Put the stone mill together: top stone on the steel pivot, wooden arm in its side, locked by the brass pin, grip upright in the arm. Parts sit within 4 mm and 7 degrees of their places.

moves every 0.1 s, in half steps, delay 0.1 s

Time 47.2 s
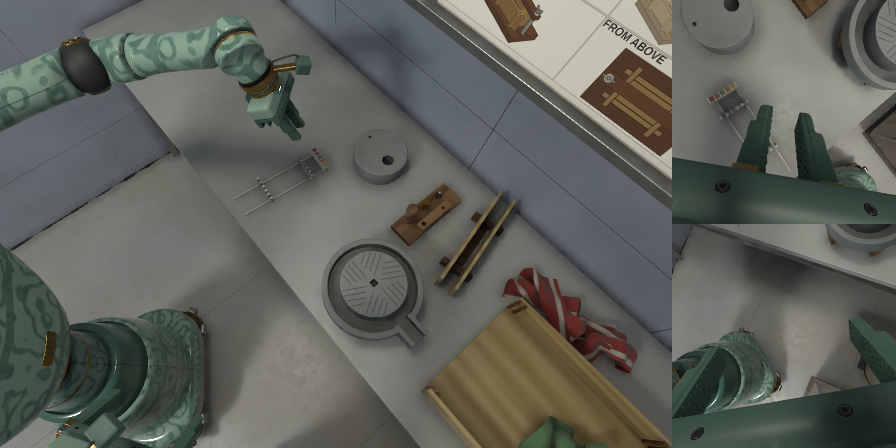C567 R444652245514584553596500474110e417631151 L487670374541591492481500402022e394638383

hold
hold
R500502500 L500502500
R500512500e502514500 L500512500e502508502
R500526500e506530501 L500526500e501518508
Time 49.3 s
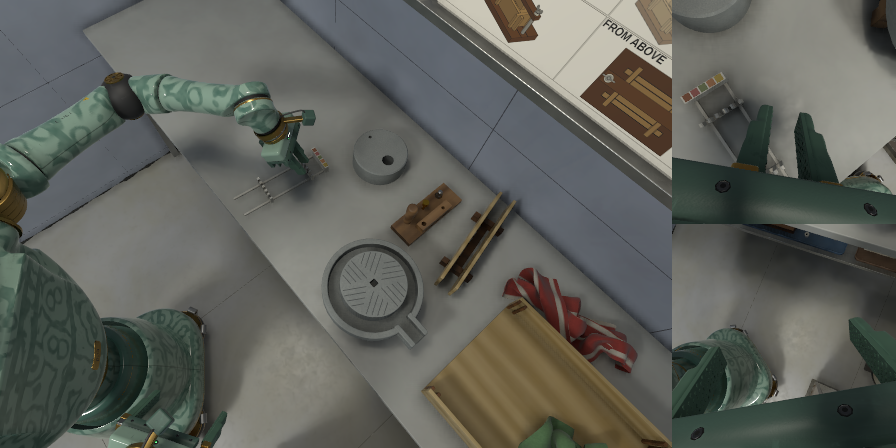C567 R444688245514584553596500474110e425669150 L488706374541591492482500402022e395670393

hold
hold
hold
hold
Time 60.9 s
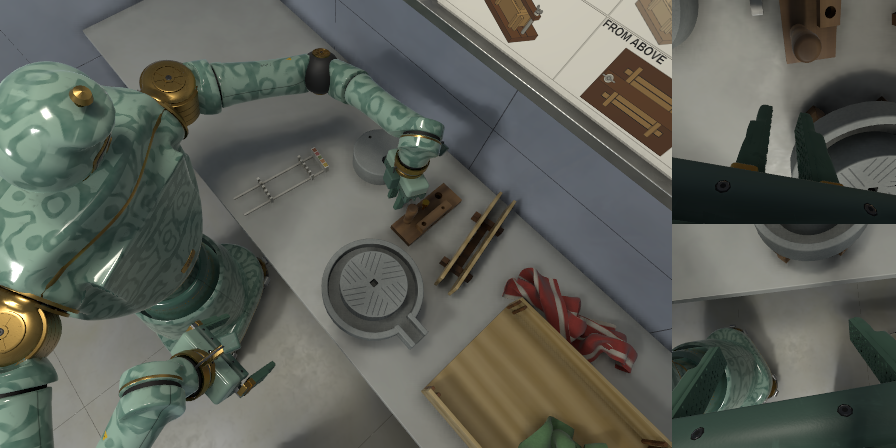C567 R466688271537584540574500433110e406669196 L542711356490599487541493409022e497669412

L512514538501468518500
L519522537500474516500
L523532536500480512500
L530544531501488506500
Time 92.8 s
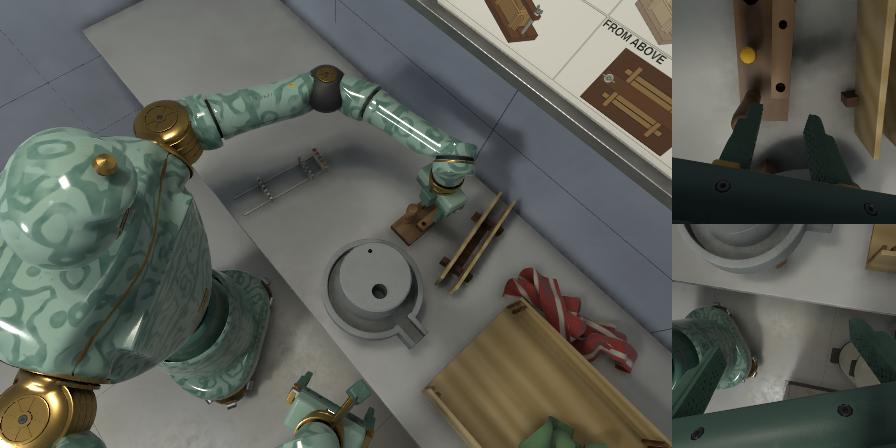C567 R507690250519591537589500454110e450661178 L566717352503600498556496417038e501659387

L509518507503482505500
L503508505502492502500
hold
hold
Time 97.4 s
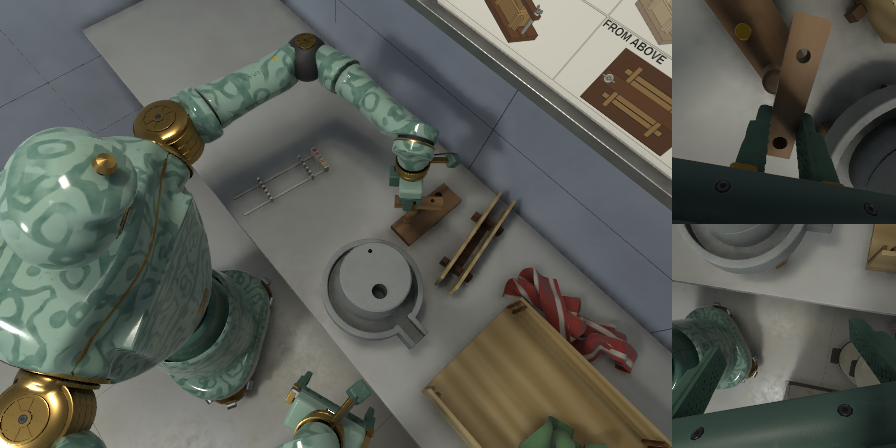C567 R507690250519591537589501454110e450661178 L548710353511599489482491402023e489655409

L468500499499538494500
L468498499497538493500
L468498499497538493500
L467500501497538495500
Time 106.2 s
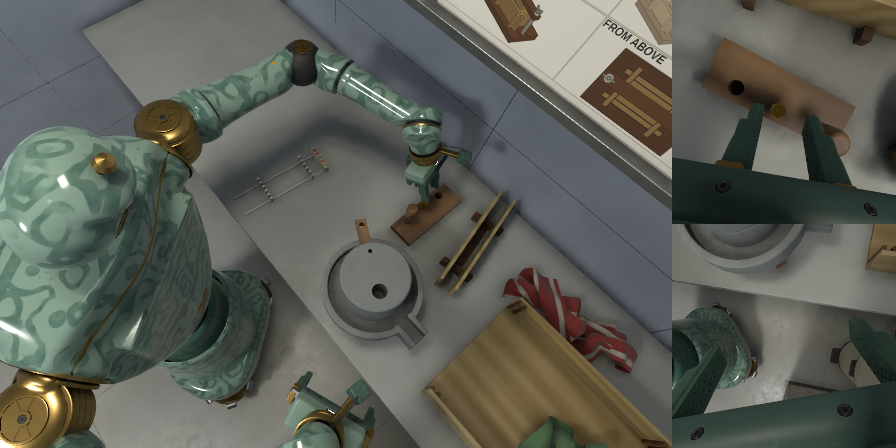C567 R507690250519591537589500454110e450661178 L567720364529593479443499418036e488663410

hold
L498500498
hold
L500500500500498500500
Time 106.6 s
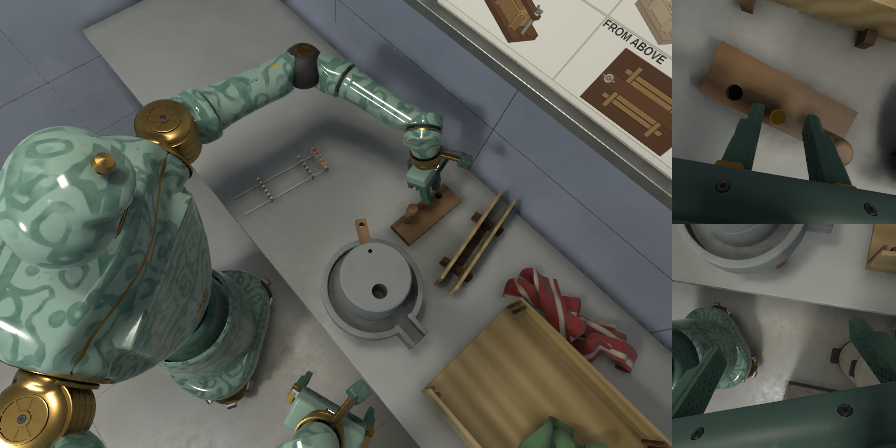C567 R507690250519591537589500454110e450661178 L567721364529593479443500418036e488663410

L500506502500490500500
L498514502500482500500
L497524504500476500500
L497532504502474500500
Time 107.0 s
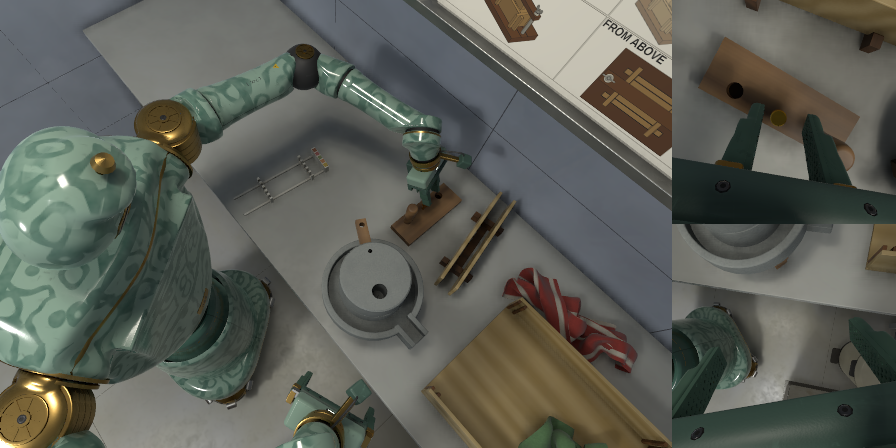C567 R507690250519591537589501454110e450661178 L567724364531593482451499413036e488665410

L498538502502480498500
L498540502500490498500
L498532502
L498520502
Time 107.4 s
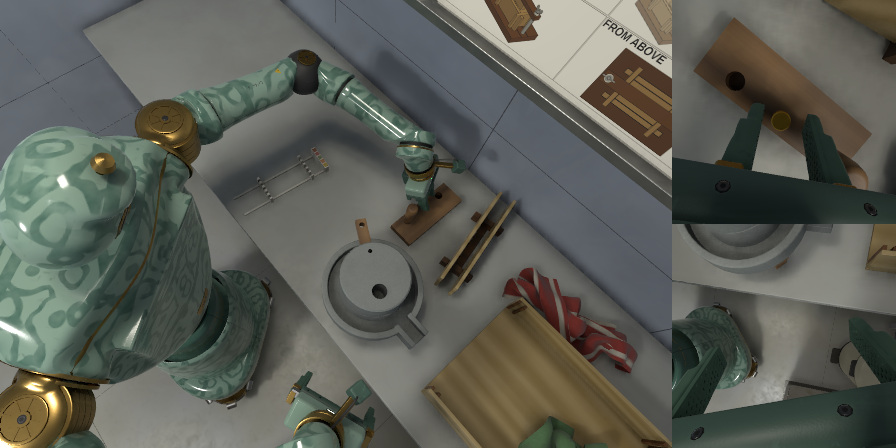C567 R507690250519591537589501454110e450661178 L567732365533593487462500407036e488668409

L500508500500500500500
hold
hold
L498498502500500500464
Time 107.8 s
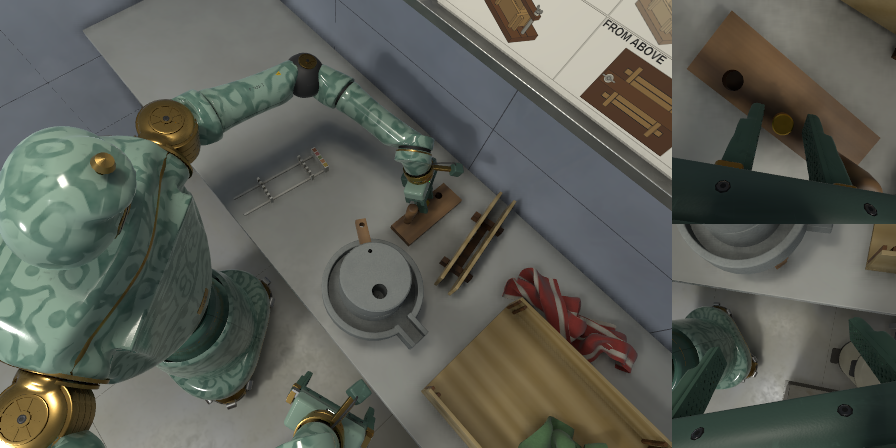C567 R507690250519591537589500454110e450661178 L567734365533593486462500407036e488669409

hold
hold
hold
hold
L500494500
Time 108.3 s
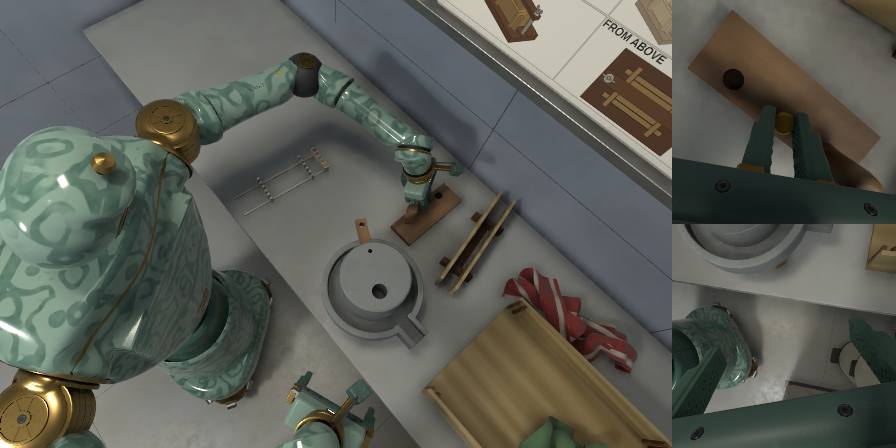C567 R507690250519591537589501454110e450661178 L567734365533593486462500407017e488669409

L500486500
L498472500
L498456500
L496436497
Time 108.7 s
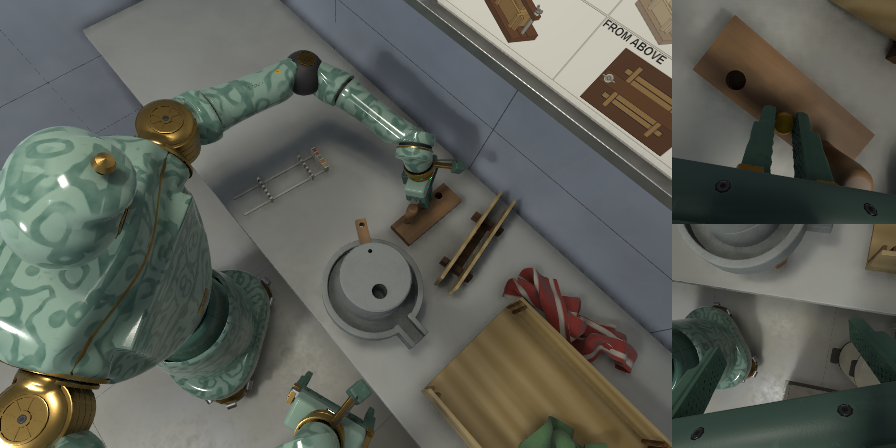C567 R507690250519591537589501454110e450661178 L567728365533593486462500407017e488667410

L493418493
L486406486e499454506
L477402480
L464410468
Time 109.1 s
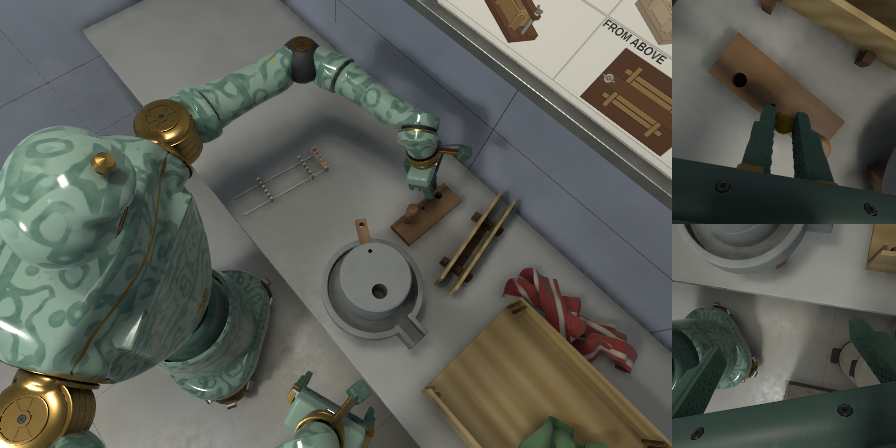C567 R507690250519591537589501454110e450661178 L564710362533593486462500407017e487658412

L450422456
L440436444
L431448437
L424452430
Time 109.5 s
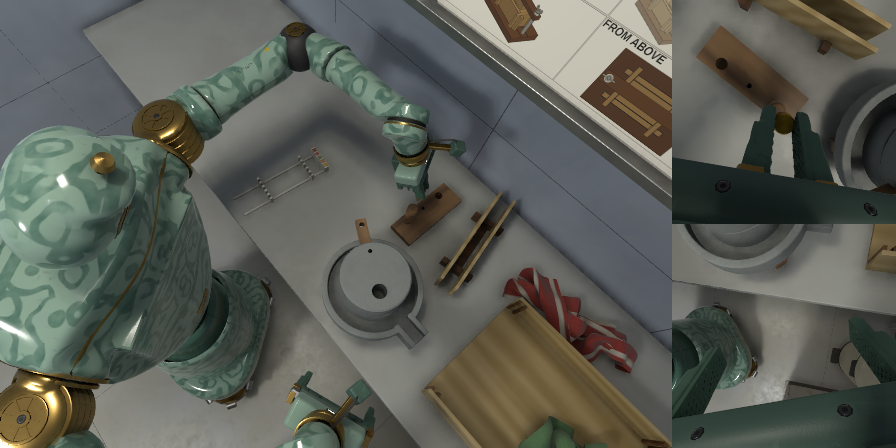C567 R507690250519591537589501454110e450661178 L552696350533593486462500407017e486652412

L422456429500500500500
L422458427
L422460429
L422470429
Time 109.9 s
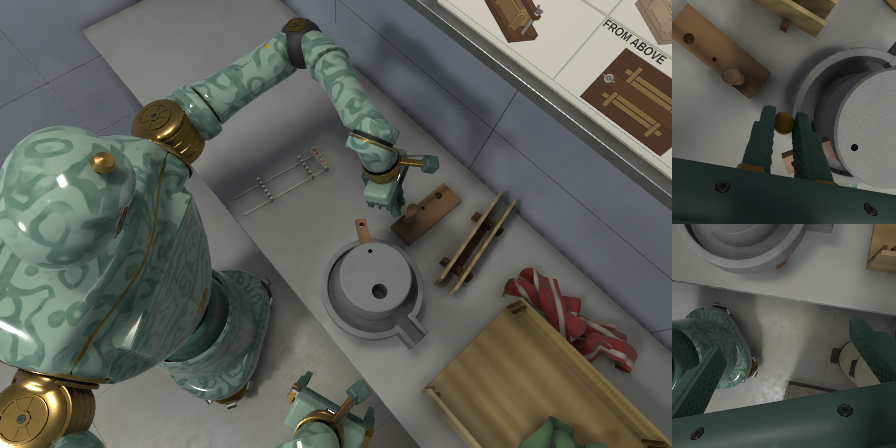C567 R507690250519591537589501454110e450661178 L535686335534593487462500407017e489647408

L423484432
L436496442
L454506457
L471508475
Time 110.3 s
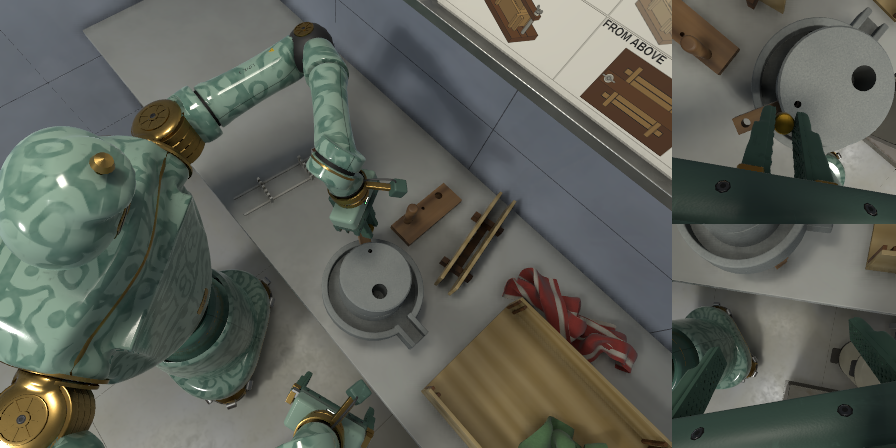C567 R507690250519591537589501454110e450661178 L522685323533593487462500407017e494645401

hold
L496498497
hold
hold
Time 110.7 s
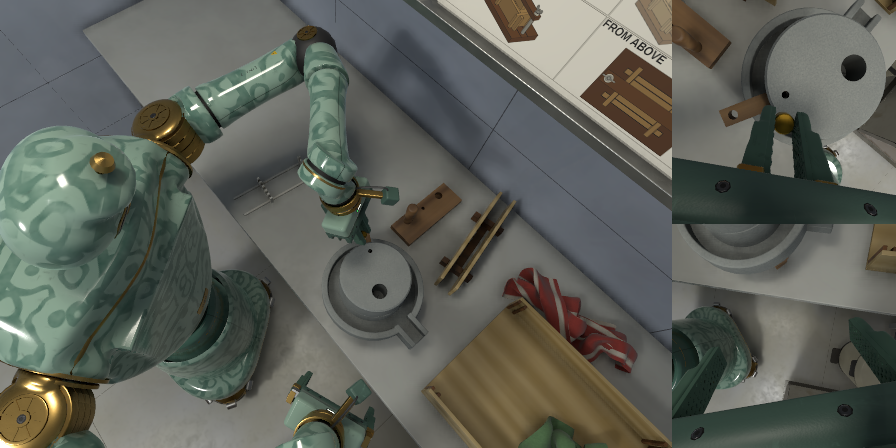C567 R507690250519591537589500454110e450661178 L520686322533593486462500407017e494645400

L502500498
L509502495
L518506491
L522508487498502502500
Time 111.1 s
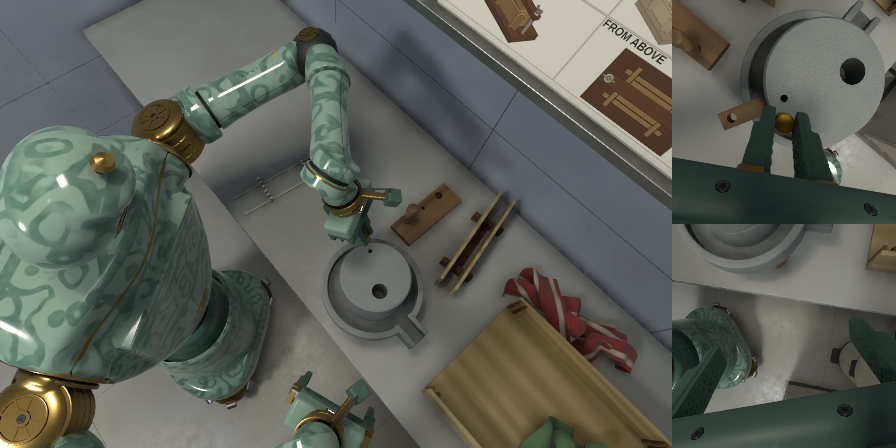C567 R507690250519591537589500454110e450661178 L523686320533594487462500407017e495645399

L520510489
L511514494
L503520496
L500524498
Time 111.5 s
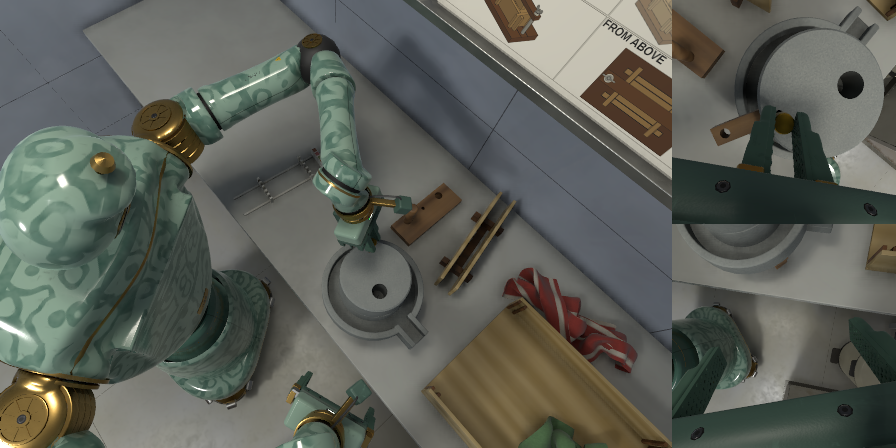C567 R507690250519591537589500454110e450661178 L526690319532594485461499408017e496647397

L500530500
L498538500
L498534500
L498524500e499508504
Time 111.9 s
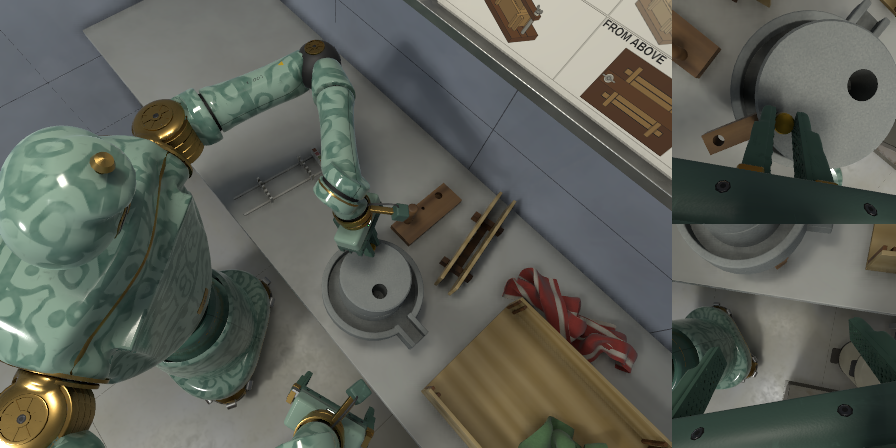C567 R507690250519591537589501454110e450661178 L526697319532594486461499408017e496651398

L500512500e500502502
L498504500e500500502
hold
hold
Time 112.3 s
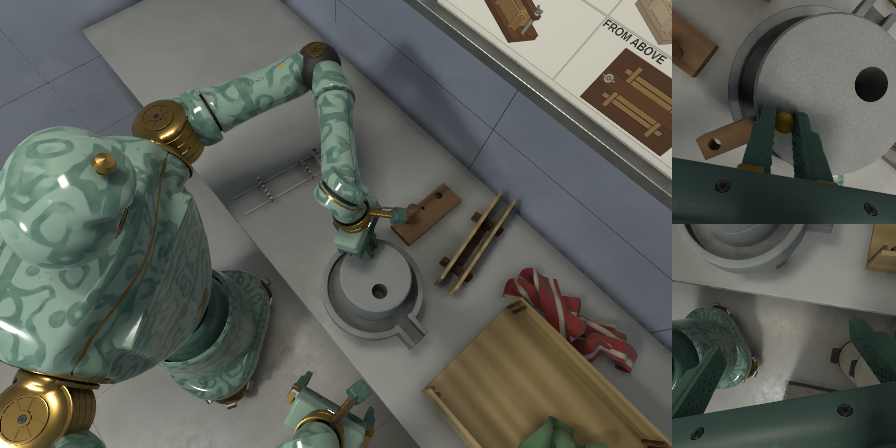C567 R507690250519591537589501454110e450661178 L526699319532594485461499408017e496652398

L500498500500500500518
hold
hold
hold
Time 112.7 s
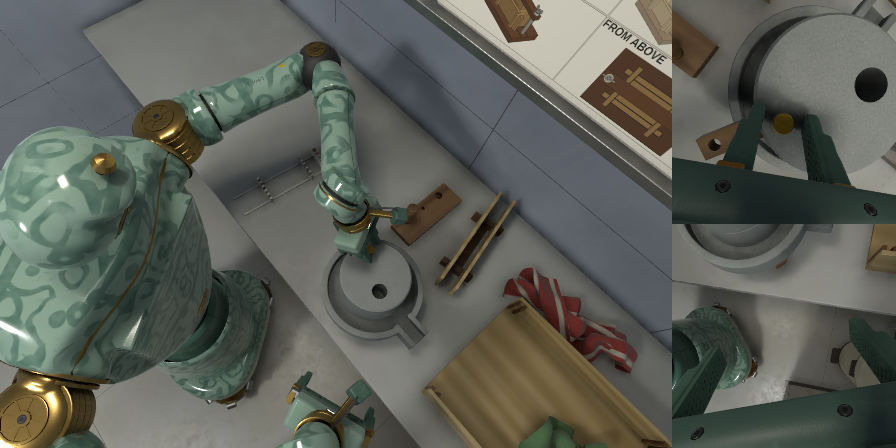C567 R507690250519591537589500454110e450661178 L526699319532594485461499408035e496651398

L498498500
L498494500
L498488502
L497478504
L495470505
L491470509500502500500
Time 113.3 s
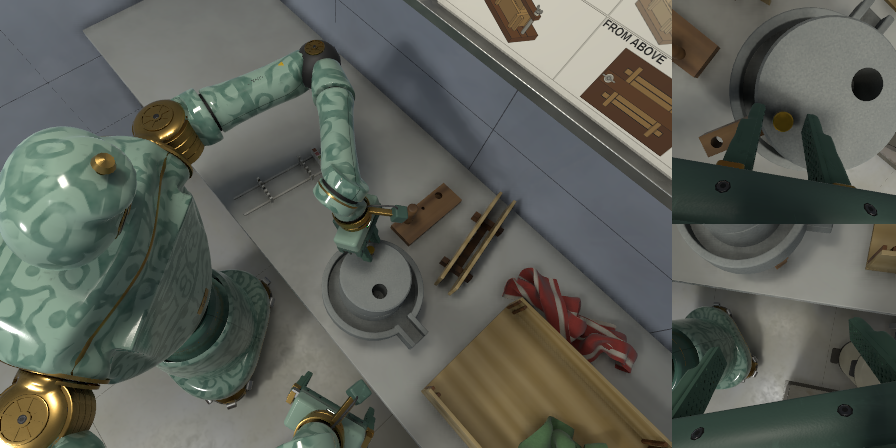C567 R507690250519591537589501454110e450661178 L525696319532594485461499408035e496649398

L488476514
L485488520500502498500
L482498524500504498500
L478502527
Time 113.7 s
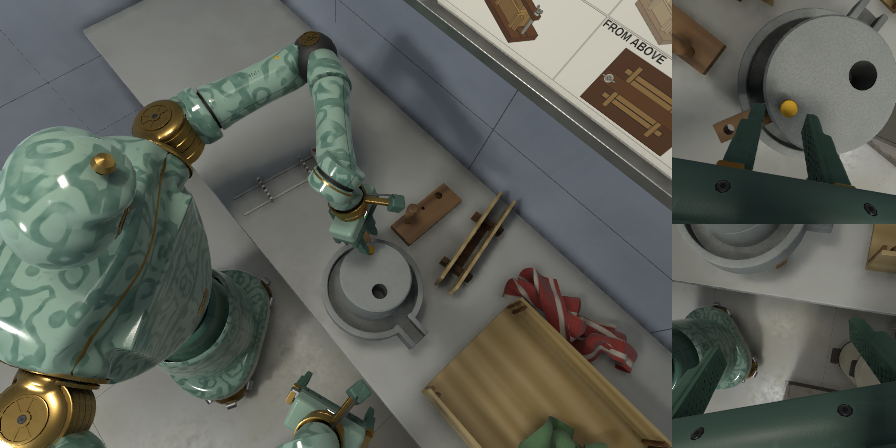C567 R507690250519591537589501454110e450661178 L523692322533593485460499408035e493648403

L473502530500504498500
L468502538500506498500
L465502541500506498500
L470502536500504500500
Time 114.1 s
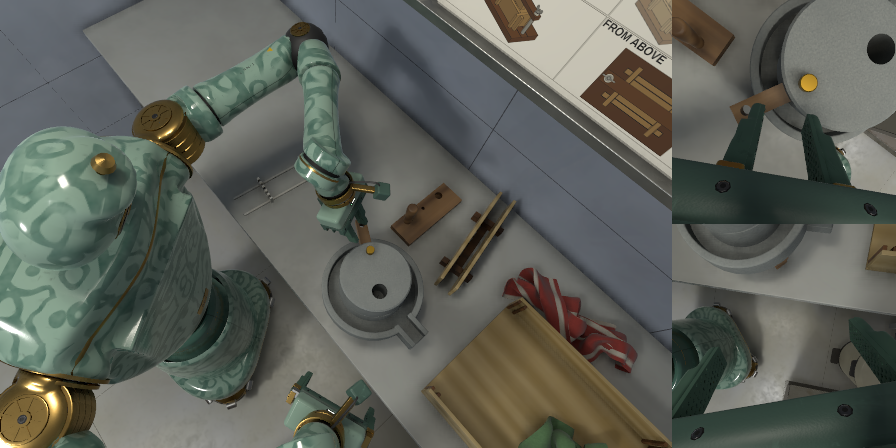C567 R507690250519591537589501454110e450661178 L517693330533593483456500410035e487649411

L478502527500504500500
hold
L495500503
hold
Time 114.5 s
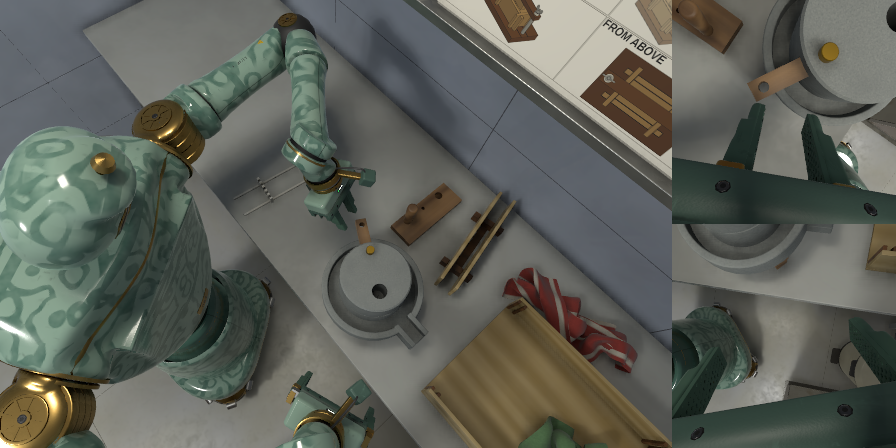C567 R507690250519591537589501454110e450661178 L513693334533593482454500411035e484650415

hold
L498502500500500500466
L498508500
L498516500
L498524500
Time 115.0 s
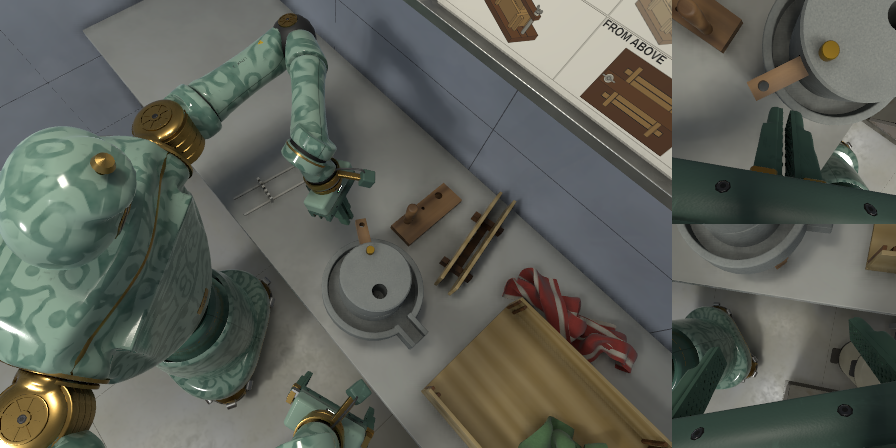C567 R507690250519591537589500454110e450661178 L513694334533593482454500411000e484651415

L498532500
L496540499500498500500
L500544500
L504546501
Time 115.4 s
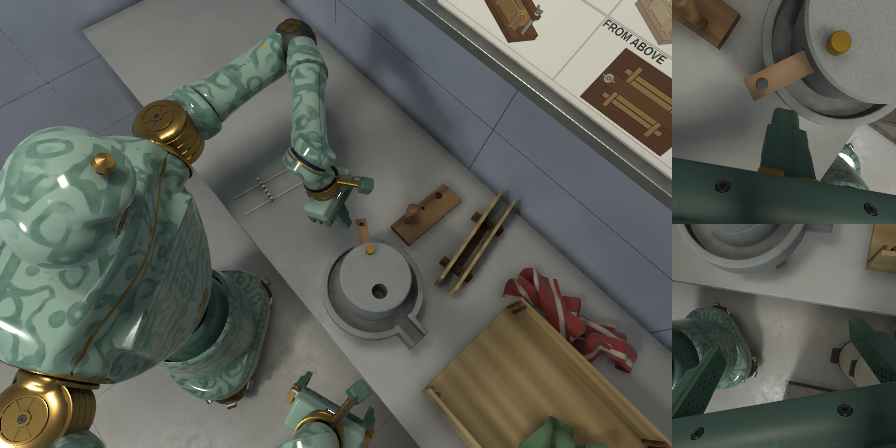C567 R507690250519591537589500454110e450661178 L512702334533593483455500411000e484655415

L510534503
L515522506
L523510508500498500500
L531502507500496500500
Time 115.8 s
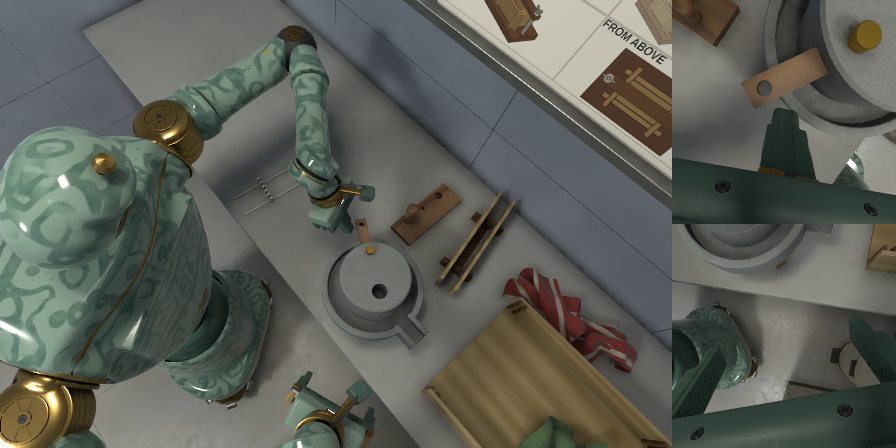C567 R507690250519591537589500454110e450661178 L515709335533593483455500411000e484658415

L543498509500494500500
L557498509500492498500
L566500504500492498500e515494484
L573498497500494498500
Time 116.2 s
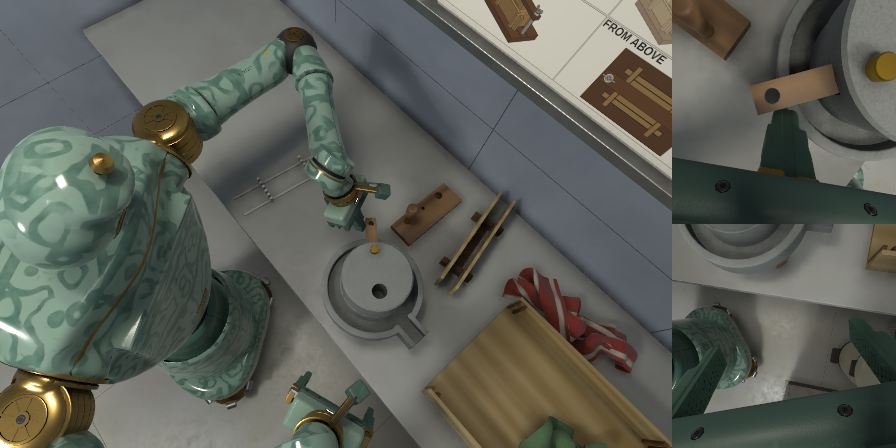C567 R507689250519591537589500454110e450661178 L524709336533593485459499409000e485657413

L576498489
L575498483501498496500
L571498472
L566498464
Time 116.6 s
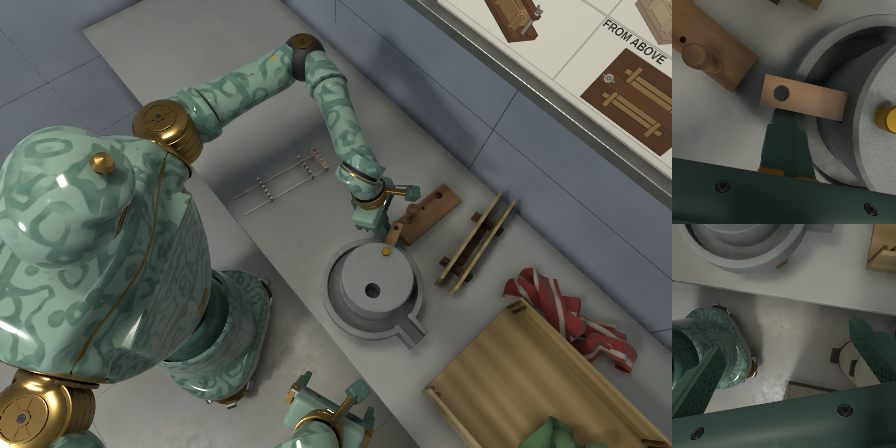C567 R507689250519591537589500454110e450661178 L539709335533593486462500408000e491657406

L561498457498502498500
L556498450498504498500
L549498443498504498500
L544498438498504498500
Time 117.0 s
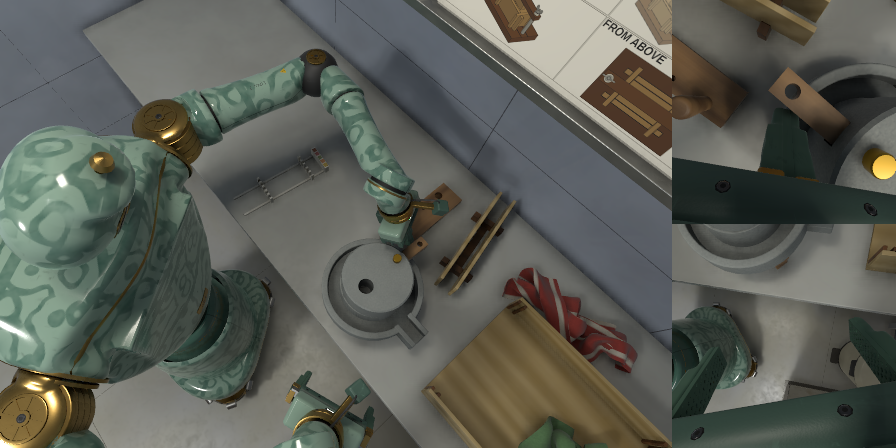C567 R507689250519591537589500454110e450661178 L550709326533593486460500408000e498658395

L535498432499506496500
L527498427499508496500
L520498424498508498500
L509498425496508497500
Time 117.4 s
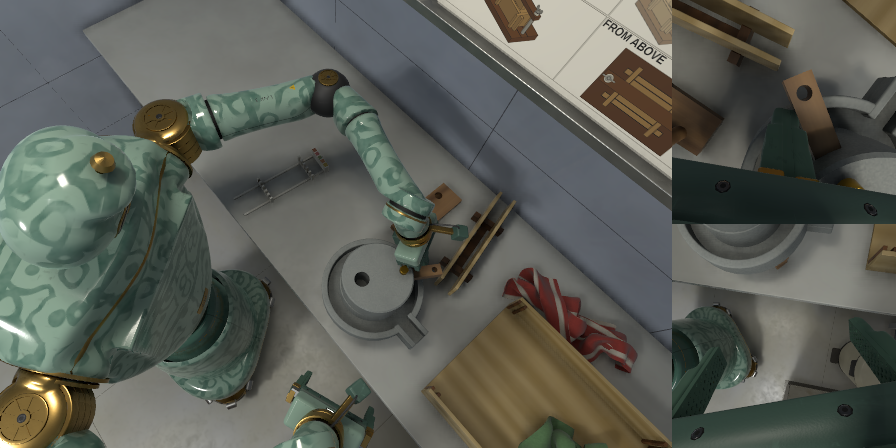C567 R507689250519591537589500454110e450661178 L557709313532593485456500410000e503658382

L502498423497508495500
L491498424498508498500
L485498427498508498500
L480498434496508497500
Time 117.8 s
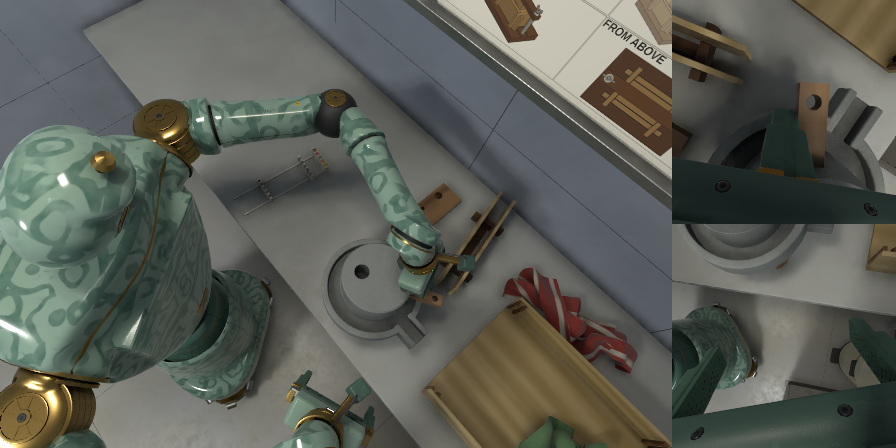C567 R507689250519591537589500454110e450661178 L556709299532593483452501412000e505658371

L482498449496508499500
L483498463498506500500
L489498476
hold
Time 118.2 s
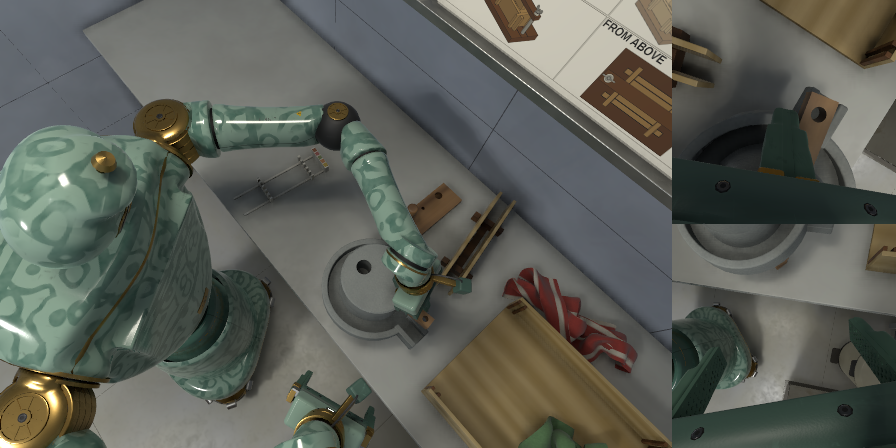C567 R507690250519591537589500454110e450661178 L554709291532593482448501414000e506658366

hold
hold
L493498491
L487498490
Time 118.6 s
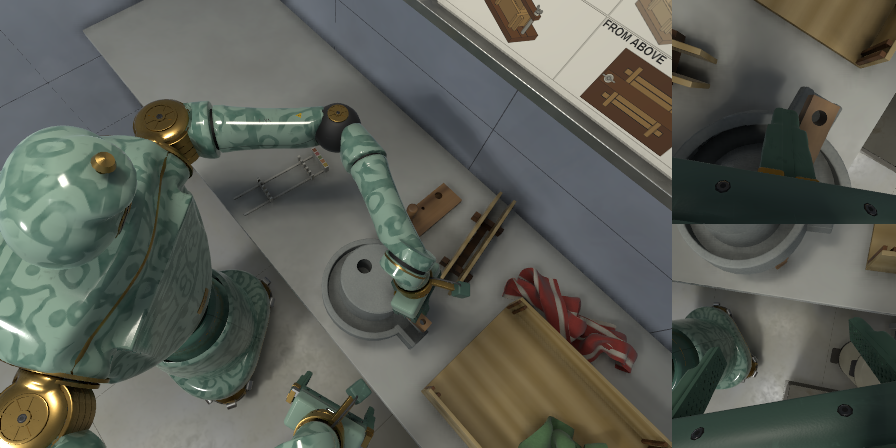C567 R507690250519591537589500454110e450661178 L554709290532593481448501415000e506658366

L481498491
L477498490
L475498492
L477498494
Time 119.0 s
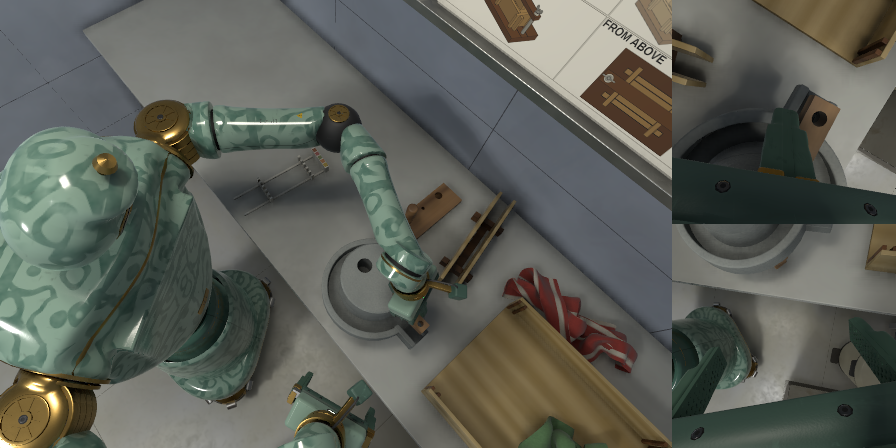C567 R508690250519591537589501454110e450661178 L552709289533593481448501415000e506658366

R496498499 L482498497
hold
hold
hold
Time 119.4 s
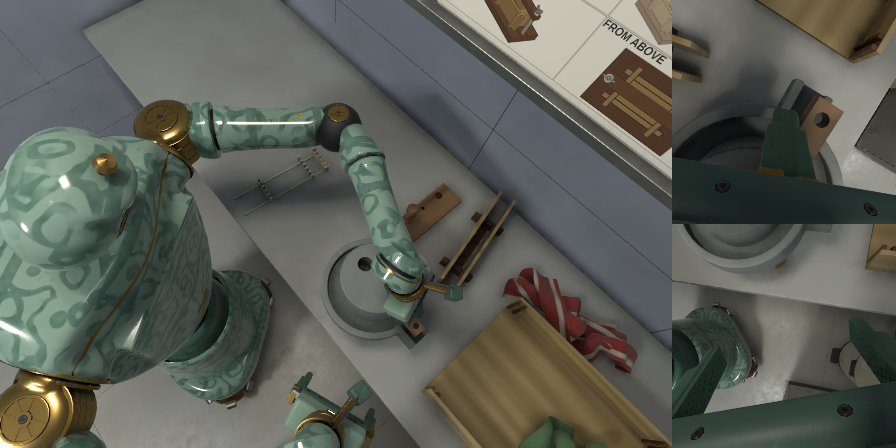C567 R507690250519591537589501454110e450661178 L550709289533593481448501415000e506658367

L491496503
L497490506
L499462506
L501432504
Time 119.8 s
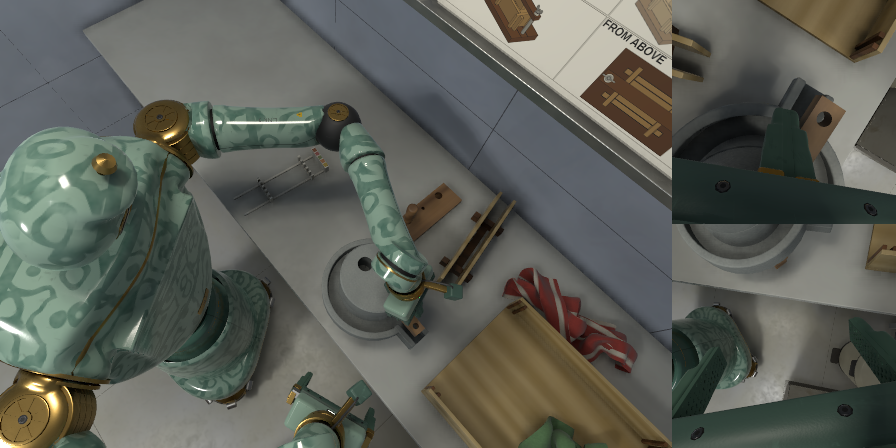C567 R507690250519591537589501454110e450661178 L550708289532593481448500415000e506656367

L502430502
L500444500
L498468500
hold
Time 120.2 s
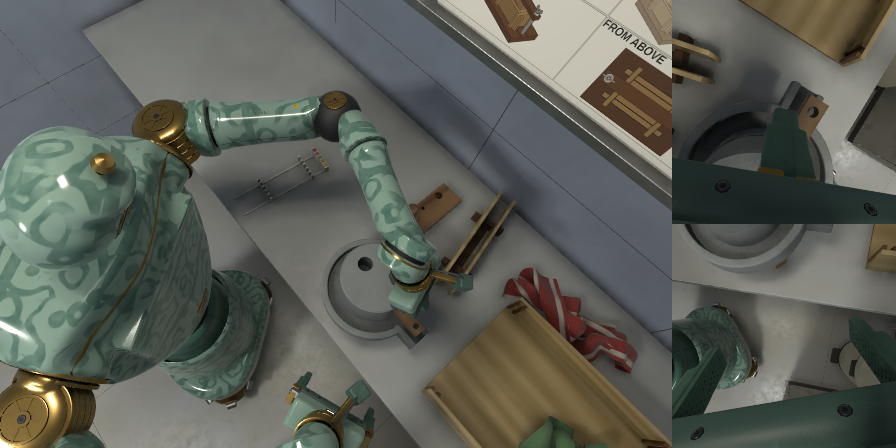C567 R507690250519591537589501454110e450661178 L550695290532593481448500415000e505649367

hold
hold
hold
L500496514500498500540
L503492531500496500540
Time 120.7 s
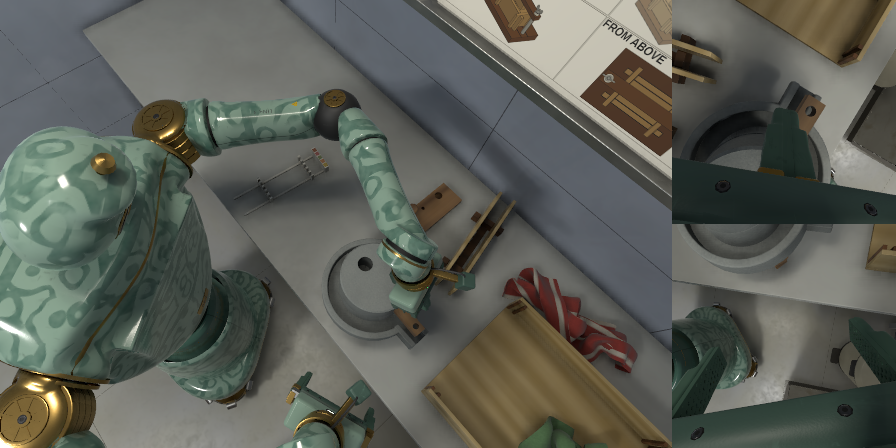C567 R507690250519591537589501454110e450661178 L550694290532593481448500415000e505649368

L506488555500490498535
L507486576498486498500
L510490595498484498500
L510496605500482498500
